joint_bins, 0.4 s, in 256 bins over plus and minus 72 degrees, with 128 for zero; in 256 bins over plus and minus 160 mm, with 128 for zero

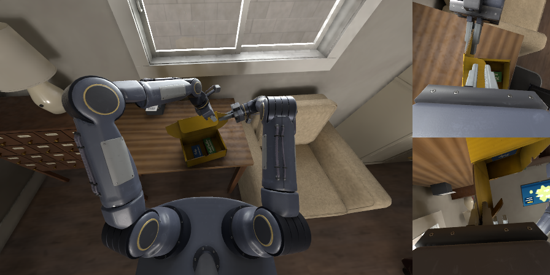R joints -5 65 -31 61 70 95 57, 584 -83 934, -13 93 -35, -99 -9 13, 4. L joints -13 42 14 84 -9 45 133, 538 -39 987, 15 -44 -88, -96 -28 -2, 14. Torso joints 500. Base. Head 0 54. Camera 45 -1 1504, 58 0 -81, 0 -100 0

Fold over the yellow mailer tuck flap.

128 127 128 129 128 128 127 0 124 133 122 123 125 130 135 32 128 128 128 128 128 128
